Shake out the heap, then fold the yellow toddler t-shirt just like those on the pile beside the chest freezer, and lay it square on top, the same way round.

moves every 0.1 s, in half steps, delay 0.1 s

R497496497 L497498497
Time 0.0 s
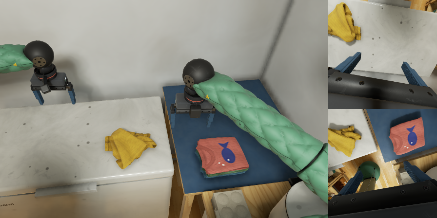C546 R528662387500600500600500505110e610625292 L403672419500600500400500495110e288611365

R489506500
R473520504
R455540510
R437556516
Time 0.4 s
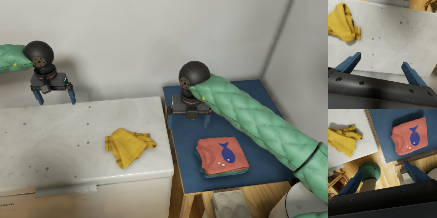C546 R522667388500600500600500505110e608627297 L403672419500600500400500495110e288611365

R429566518
R429566518
R429566516
R429566516
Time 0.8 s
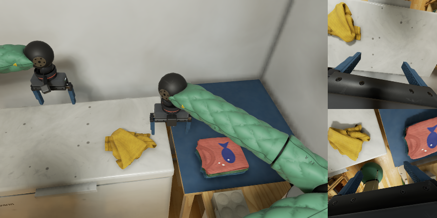C546 R507683393500600499600500505110e603633311 L403672420500600500400500495110e289611365

R439556514e469526563
R450544512e472522552
R470522507
R489506500
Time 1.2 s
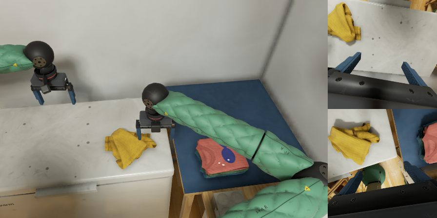C546 R497693396500600500600500505110e598637320 L403672420500600500400500495110e289610365

hold
R499496496
L499496499
hold
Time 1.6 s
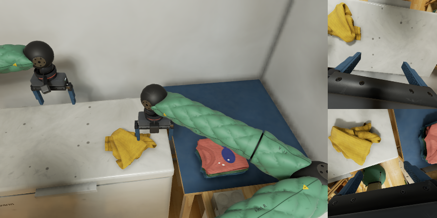C546 R497693395500600500600500505110e598638320 L403672419500600500400500495110e289611365

hold
R496494499
hold
hold
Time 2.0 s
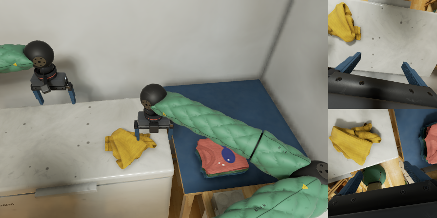C546 R496693396500600500600500505110e598638320 L403672419500600500400500495110e289611365

R499496496
hold
L499498496
L507508485500502500500
L520518472500504500500
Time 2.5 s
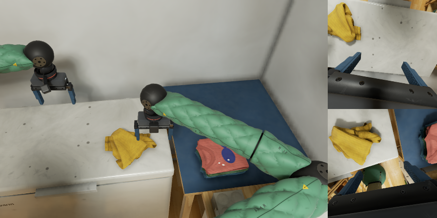C546 R496693395500600500600500505110e598638320 L403672419500600500400500495110e289611365

L533530457500504500500
L542542446501506499500
L548546440501508499500
L546544441500508500500
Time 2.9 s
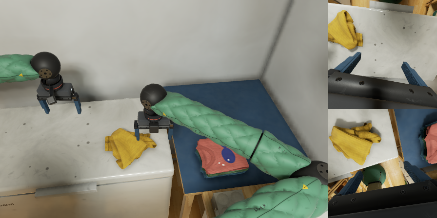C546 R496693395500600500600500505110e598638320 L412680410500600500400500499110e293615368

L546544441500508500500
L548546440500508500500
L546544441500508500500e542528521
L546546439499508499500e545528521
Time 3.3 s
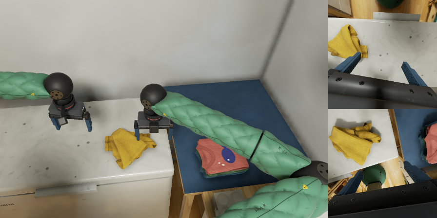C546 R496693395500600500600500505110e598638320 L423691397500600500400500505110e301621372

L545544443499508499500
L545542443500508500500
L535534453
L525524465501504499500
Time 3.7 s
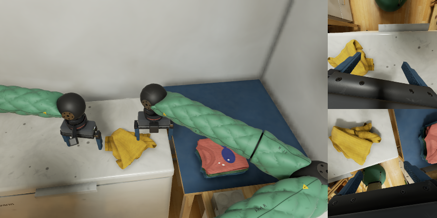C546 R496693395500600500600500505110e598638320 L433701385500600500401500511110e310626376

L512512480
hold
L499496499
hold
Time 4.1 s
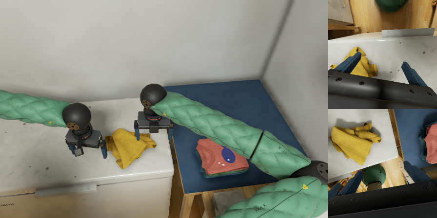C546 R496693395500600500600500505110e598638320 L436703382500600501401500512110e311627377

hold
hold
L497496497
L496494496
hold
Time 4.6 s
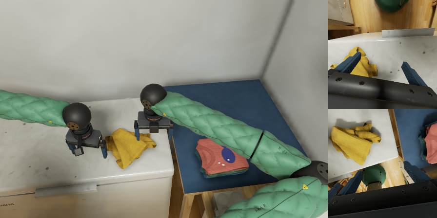C546 R496693395500600500600500505110e598638320 L436703382500600501401500512110e311627376

hold
hold
R487522518501500499460
R479546539
R474558548500500500500
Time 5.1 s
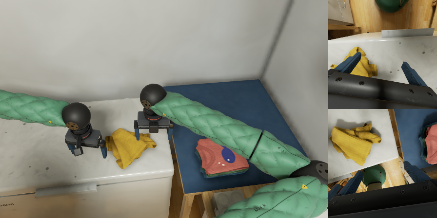C546 R495695397500600500600500505109e597639322 L436703382500600501401500512110e311627376

R475554546
R477554545
R478550541
R485528522
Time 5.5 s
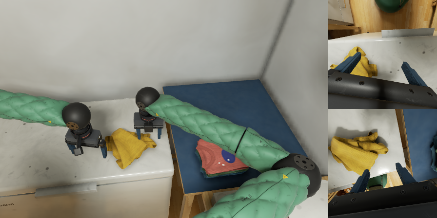C546 R490709409500600500600500505070e589647332 L436703382500600500401500512110e311627377

R494506506
hold
hold
R494502497500514500490
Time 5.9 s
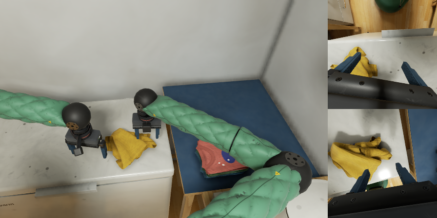C546 R489712411500600500600500505070e588647333 L436703382500600501401500512110e311627376

R490508498500528500500e490506513
R489510497500532500500
R489508497501532499500
R490510496501532499500
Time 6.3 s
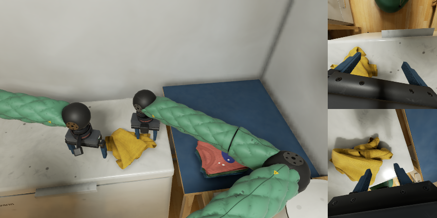C546 R487714411500600500599500489060e587648334 L436703382500600501401500512110e311627376

R490510496500534500500
R490510496500534500500
R490510496500532500500
R490510496500532500500
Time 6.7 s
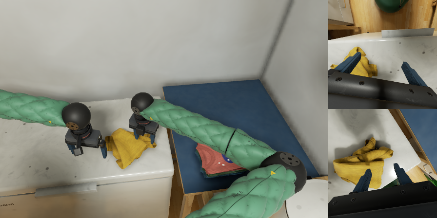C546 R486717410501600500593499464060e586650335 L436703382500600501401500512110e311627377

R490508496501532501500
R490508496501532501500
R492514497500530500500
R494530497501518499500
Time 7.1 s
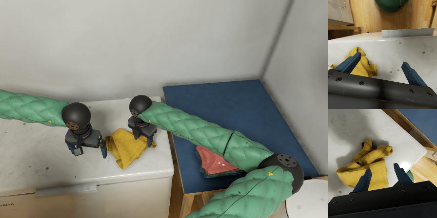C546 R484720410500600500582500442060e585653335 L436703382500600501401500512110e311627377

R497544497
R497544497500500500500
R497534497
R497518497
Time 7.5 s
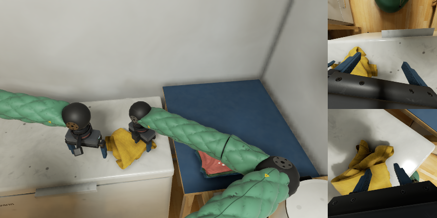C546 R483729410500600500577500436060e584657335 L436703382500600501401500512110e311627377

hold
hold
hold
hold
hold
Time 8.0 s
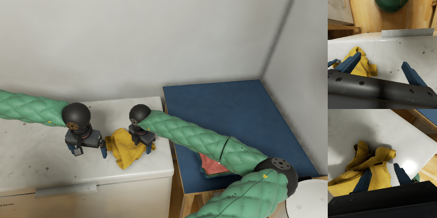C546 R483731410500600500577500436060e584658335 L436703382500600501401500512110e311627377

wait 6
R499498499500500500490
R500498497499502499480
hold
R499496499500500500500
hold
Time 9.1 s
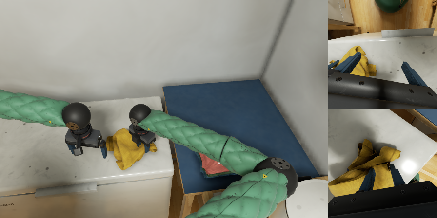C546 R483731410500600500576500435040e584658335 L436703382500600501401500512110e311627377

hold
R499498499500500500490
hold
hold
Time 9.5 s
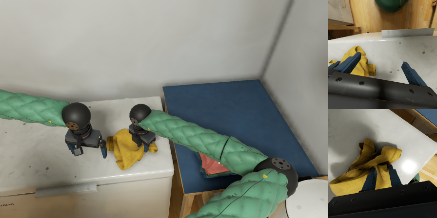C546 R483731410500600500576500436030e584658335 L436703382500600501401500512110e311627377

hold
R497496497501500499490
hold
hold
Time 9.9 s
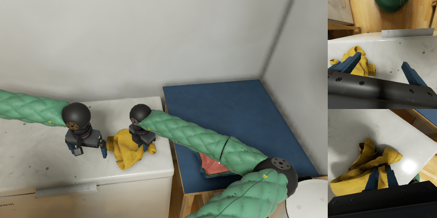C546 R483731410500600500576500436020e584658335 L436703382500600501401500512110e311627377

hold
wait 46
R500498497500500500490
hold
hold
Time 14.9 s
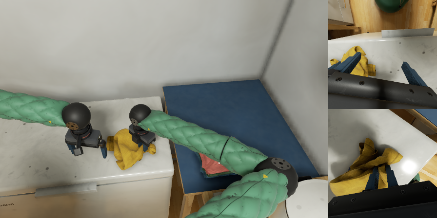C546 R484731410500600500576500436018e584658335 L436703382500600501401500512110e311627377

hold
R497496497500500500494
R497496497500500500494
R499498499
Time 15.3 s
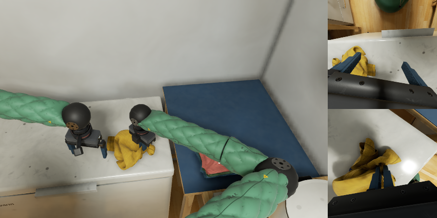C546 R483731410500600500576500436008e584658335 L436703382500600501401500512110e311627377

hold
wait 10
R503486494
R510474493
R517460489
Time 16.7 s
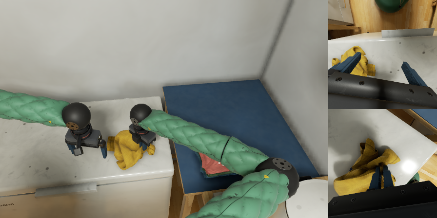C546 R485729409500600500576500436007e585656334 L436703382500600500401500512110e311627377

R522450485
R524444485e514474489
R523444486e513474490
R523444486e514474489
